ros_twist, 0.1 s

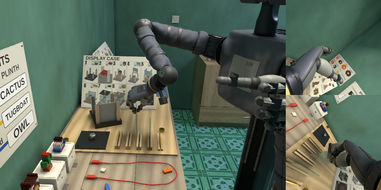R 457 -203 156, -12 -41 -91, 93 -37 5, 0, tips 14 40 125, 24 53 126, 6 54 125, -10 40 59, -21 40 53. L 517 365 481, 95 -28 14, -25 -95 -21, 96, tips 15 12 123, 21 -106 124, 4 -106 125, -13 -107 122, -28 -104 102. Base. Camera 792 610 608, -37 -84 -40, -92 40 3

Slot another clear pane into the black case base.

right_twist: {linear: {x: 0.025, y: -0.168, z: 0.144}, angular: {x: 0.01, y: 0.00, z: 0.31}}
right_gripper: {position: 0.000}
right_thumb: {thumb_x: 0.000, thumb_y: 0.000, thumb_z: 0.000}
right_index: {index_x: 0.000, index_y: 0.000, index_z: 0.000}
right_middle: {middle_x: 0.000, middle_y: 0.000, middle_z: 0.000}
right_ring: {ring_x: 0.000, ring_y: 0.000, ring_z: 0.000}
right_little: {little_x: -0.004, little_y: 0.010, little_z: -0.017}
left_twist: {linear: {x: 0.000, y: 0.000, z: 0.000}, angular: {x: 0.00, y: 0.00, z: 0.00}}
left_gripper: {position: 0.096}
left_thumb: {thumb_x: 0.000, thumb_y: 0.000, thumb_z: 0.000}
left_index: {index_x: 0.000, index_y: 0.000, index_z: 0.000}
left_middle: {middle_x: 0.000, middle_y: 0.000, middle_z: 0.000}
left_ring: {ring_x: 0.000, ring_y: 0.000, ring_z: 0.000}
left_little: {little_x: 0.000, little_y: 0.000, little_z: 0.000}
cmd_vel: {linear: {x: 0.000, y: 0.000}, angular: {z: 0.00}}
